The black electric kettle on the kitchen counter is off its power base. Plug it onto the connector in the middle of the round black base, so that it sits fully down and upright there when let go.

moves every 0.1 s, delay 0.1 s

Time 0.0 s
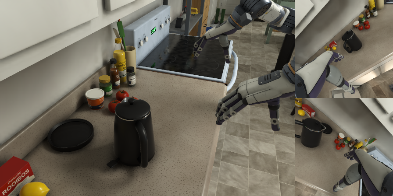C533 R563583447500600500407500537096t515488623i521606624m504606625r487607622l472604602e647560490 L562581353500600500593500463096t515512623i521394624m504394625r487393622l472396602e597571270

hold
Lt507496501i500497499m500499500
Lt537473501i501491496m500491499r500496499
Lt557443487i503475486m500478495r498487495l497496497
Lt548420466i505470479m500462483r496472485l494491493
Lt507415454i504474478m500466480r496470480l490484486
Lt485442465m500480484l491484485
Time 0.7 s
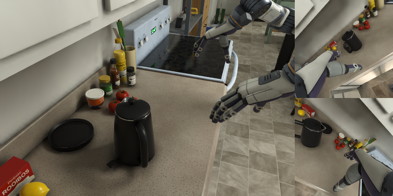C533 R563583447500600500407500537096t515488623i521606624m504606625r487607622l472604602e647560490 L562581353500600500593500463072t575457611i524372612m504368619r485377615l469393601e597571270

Lt479472484i501495495m501492492r499491492l495493493
Lt489492497i501499499m501498498l498498497
Li499518510m500511508r500504503
Lt502502502i498541510m500537517r501524514l501510506
Lt504505503i497550500m500555510r503547513l504529511
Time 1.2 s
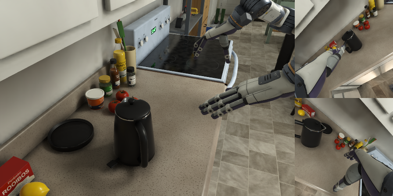C533 R563583447500600500407500537096t515488623i521606624m504606625r487607622l472604602e647560490 L562581353500600500593500463025t559399576i526366607m505351606r483358601l461380589e597571270

Li498535492m500549498r503548503l506541504
Lt502502500m500527494r502535494l505534496
Lt503501500i500505497l502518494
Lt502501501m500504498r500507497
Lr500504497l501504497
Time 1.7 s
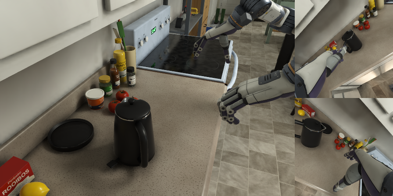C533 R563583447500600500407500537096t515488623i521606624m504606625r487607622l472604602e647560490 L562581353500600500593500463000t564403579i523419606m505413613r487418608l467427594e597571270

Lr500502498l501503498 B505500496
B516500486
B532500471
B546501459
B557503450
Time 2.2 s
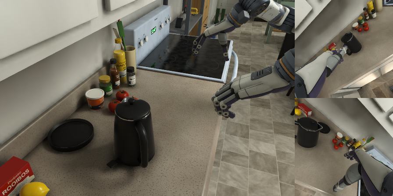C533 R562581453499600500408499540096t515488623i521606624m504606625r487607622l472604602e646560494 L557580359499600501592501460000t564404580i523419605m505416611r487422606l468431591e588571276

B560505448
B556506451
B547507457
B534506468
B518504483
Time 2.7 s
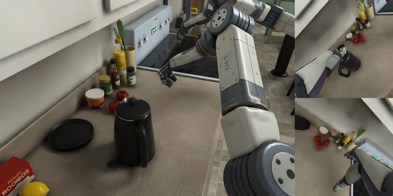C533 R549583486500600500417500555096t515488623i521606624m504606625r487607622l472604602e641560511 L528582395501600500583499445000t564404580i523419605m505416611r487422606l468432591e546571306

hold
hold
hold
hold
hold
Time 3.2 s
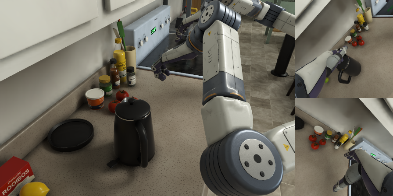C533 R550582490500600500418500558096t515488623i521606624m504606625r487607622l472604602e640560513 L526581399500600500582500442000t564404580i523419605m505416611r487422606l468432591e540571311

hold
hold
hold
hold
hold
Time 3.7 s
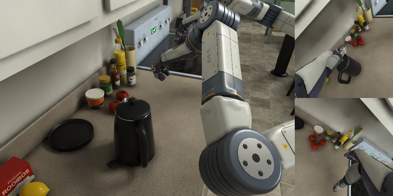C533 R549583491500600500418500558096t515488623i521606624m504606625r487607622l472604602e640560513 L525581400500600500582500442000t564404580i523419605m505416611r487422606l468432591e540571311

L499501500501500501500
L498501498502500502500
L498501493504500504500
L497502489507500505500
L496504484511500508500
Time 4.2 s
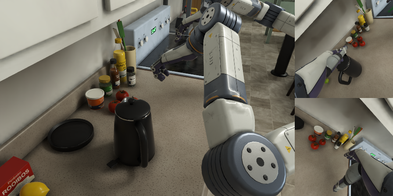C533 R549583491500600500418500558096t515488623i521606624m504606625r487607622l472604602e640560513 L525581399497600503582504442000t564404580i523419605m505416611r487422606l468432591e541571309

L494505481514501510500
L493506478516501511500
L492507478517502511500
L492508478518502510500
L492509478518503509500
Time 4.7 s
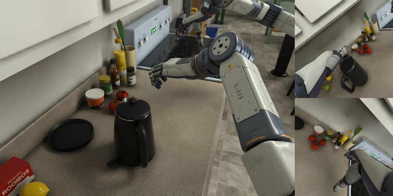C533 R549583491500600500418500558096t515488623i521606624m504606625r487607622l472604602e640560513 L521584391481595526578531445000t564404580i523419605m505416611r487422606l468432591e559573286

L491510477519503508500
L491510478519504507500
L491511478519505505500
L490512478519507504500
L490513479519508502500
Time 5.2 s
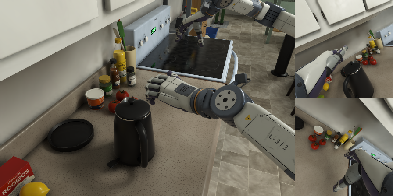C533 R549583491500600500418500558096t515488623i521606624m504606625r487607622l472604602e640560513 L516589380472577558568558456000t564404580i523419605m505416611r487422606l468432591e588566268

L490514480519508500500
L490514481519508498500
L490514483519509497500
L491515484518509496500
L491515486517509494500
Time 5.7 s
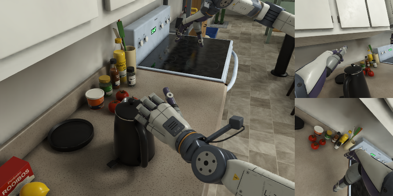C533 R549583491500600500418500558096t515488623i521606624m504606625r487607622l472604602e640560513 L512594371481556581563570466000t564404580i523419605m505416611r487422606l468432591e590567268

L491515487517508492500
L492515489517508491500
L493516489516507490500
L493516490516506489500
L494516492515505488500
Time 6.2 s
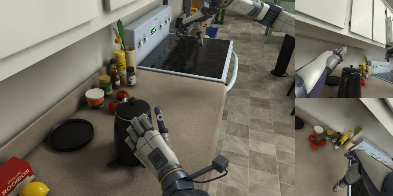C533 R549583491500600500418500558096t515488623i521606624m504606625r487607622l472604602e640560513 L508601365499531595569569478000t564404580i523419605m505416611r487422606l468432591e581569271

L494516493515504487500
L495516494515502486500
L496516494515499486500
L497517495514497486500
L498516496513495486500
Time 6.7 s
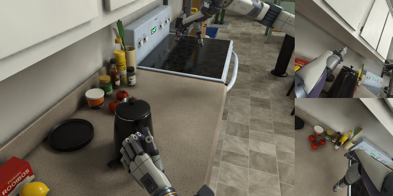C533 R549583491500600500418500558096t515488623i521606624m504606625r487607622l472604602e640560513 L506608362508504600582556491000t564404580i523419605m505416611r487422606l468432591e572573276

L499517497512493485500
L499516498510491486500
L500516498509489487500
L501516499507486488500
L501514499505485489500
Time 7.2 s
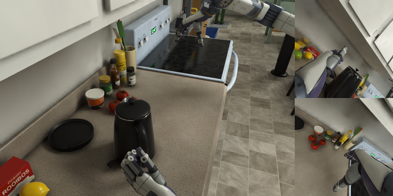C533 R549583491500600500418500558096t515488623i521606624m504606625r487607622l472604602e640560513 L505615360493483598593535513000t564404580i523419605m505416611r487422606l468432591e568575278

L501513500503485491500
L501510501502487494500
L501508501501490495500
L501505500500493497500
hold
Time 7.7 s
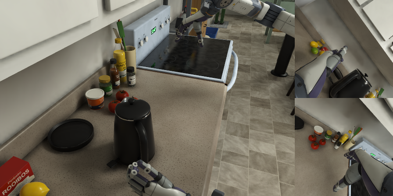C533 R549583491500600500418500558096t515488623i521606624m504606625r487607622l472604602e640560513 L504621359466481592591519537000t564404580i523419605m505416611r487422606l468432591e566577280

L500500500500498500500
hold
L500500501500500500500
hold
hold
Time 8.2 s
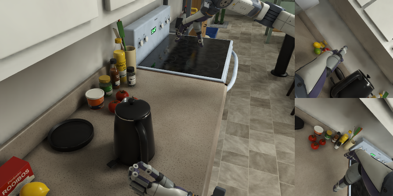C533 R549583491500600500418500558096t515488623i521606624m504606625r487607622l472604602e640560513 L504622359464481591590519539000t564404580i523419605m505416611r487422606l468432591e566577280

L498500509
L495501519
L492501532
L490502539
L491502543
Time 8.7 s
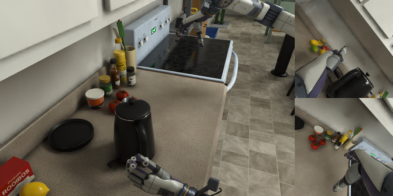C533 R549583491500600500418500558096t515488623i521606624m504606625r487607622l472604602e640560513 L502622368464481591590519539000t564404580i523419605m505416611r487422606l468432591e562580283

L494503540
L500503532e483509519
L506503525
L508502519
L508502514
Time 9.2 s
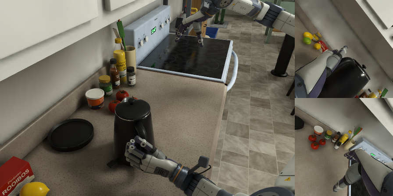C533 R549583491500600500418500558096t515488623i521606624m504606625r487607622l472604602e640560513 L501623385464481591590519539000t564404580i523419605m505416611r487422606l468432591e553586293

L505501507
L503501503
hold
hold
hold
Li499524479m500527477r501525478l502519481
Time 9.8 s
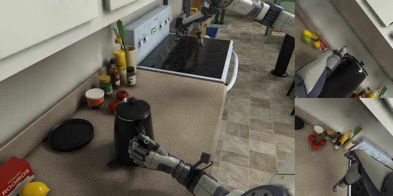C533 R549583491500600500418500558096t515488623i521606624m504606625r487607622l472604602e640560513 L503624388464481591590519539000t564404580i523419605m505416611r487422606l468432591e551588295

hold
Li501519477m502521474r503520475l499507494
L500500499i501501499m501501499r501501499l500501499
Li500501499m500501499r500501499l500501499
Li500501498m500501498r500501499l500501499
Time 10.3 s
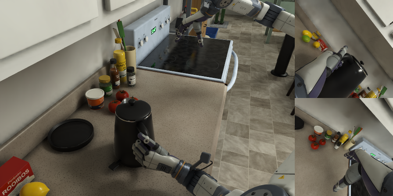C533 R549583491500600500418500558096t515488623i521606624m504606625r487607622l472604602e640560513 L503624388464481592590519539000t565404580i522444585m505443588r488447583l471449576e551588295

Li500501497m500502497r500501498l500501498
Li500502497m500502497r500501497l500501498
L501498499t499500500m500501497r500501497
L501495499501500500500l500501498
L501488499502500501500i500501497m500501497r500501498
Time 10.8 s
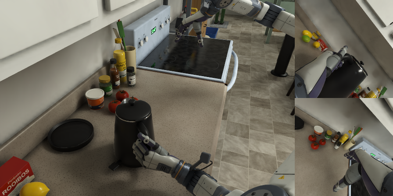C533 R549583491500600500418500558096t515488623i521606624m504606625r487607622l472604602e640560513 L503624388464481591590519539000t565404580i522447583m505446583r488449579l471450574e551588295

L501479499503500502500i500501497r500501498
L502472499504500503500t497499500m500501497r500501498
L502469499504499503500t496498500i500501498r500501498l500501499
L502470499505499504500t496498499i500501497m500501498
L503476501t496498499m500501498r500501498
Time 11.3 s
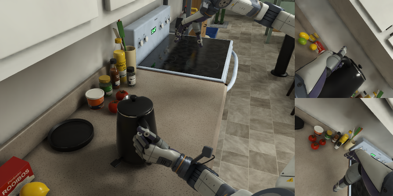C533 R549583491500600500418500558096t515488623i521606624m504606625r487607622l472604602e640560513 L503614387464477590589519541000t561403580i522450582m505448580r488451576l471451572e553585292

L502485501i500501497
Lt497499499m500500498l500500499
Lt497499499m500500498
Lt497499499i500500497m500500498
L502496500504500502500m500500498r500500499
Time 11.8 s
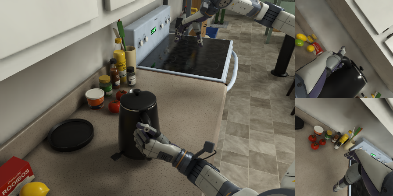C533 R549583491500600500418500558096t515488623i521606624m504606625r487607622l472604602e640560513 L503610387464475590589520541000t556400578i522451581m505450580r488452575l471452571e554584291

hold
Lt499500500i500500498m500500498
L501496501503500502500r500500499
hold
L501496501
